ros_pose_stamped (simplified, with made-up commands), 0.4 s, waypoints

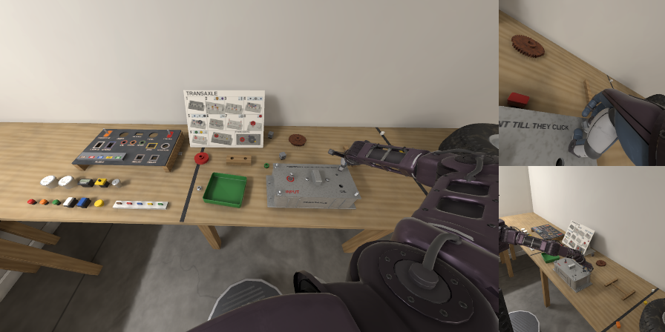R 429 -573 103, 0 0 -100, 60 -80 0, 13, tips 14 21 90, 14 58 92, 6 37 62, -8 34 56, -18 33 50. Base. Head -20 50. Camera 124 -30 671, 60 -22 -77, -34 -94 0
pose: {position: {x: 0.4289, y: -0.5726, z: 0.1028}, orientation: {x: 0.949, y: 0.314, z: -0.002, w: 0.001}}
gripper: {position: 0.0134}
thumb: {thumb_x: 0.0140, thumb_y: 0.0213, thumb_z: 0.0903}
index: {index_x: 0.0141, index_y: 0.0578, index_z: 0.0915}
middle: {middle_x: 0.0056, middle_y: 0.0367, middle_z: 0.0618}
ring: {ring_x: -0.0080, ring_y: 0.0338, ring_z: 0.0555}
little: {little_x: -0.0177, little_y: 0.0328, little_z: 0.0501}
base: {forward: 0.0000, left: 0.0000, turn_left: 0.000}
head: {pan: -0.349, tilt: 0.873}

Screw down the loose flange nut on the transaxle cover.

pose: {position: {x: 0.4181, y: -0.5781, z: 0.1029}, orientation: {x: 0.949, y: 0.314, z: -0.002, w: 0.001}}
thumb: {thumb_x: 0.0137, thumb_y: 0.0216, thumb_z: 0.0903}
index: {index_x: 0.0140, index_y: 0.0578, index_z: 0.0916}
middle: {middle_x: 0.0056, middle_y: 0.0367, middle_z: 0.0617}
ring: {ring_x: -0.0081, ring_y: 0.0339, ring_z: 0.0556}
little: {little_x: -0.0175, little_y: 0.0328, little_z: 0.0502}
base: {forward: 0.0001, left: 0.0000, turn_left: 0.000}
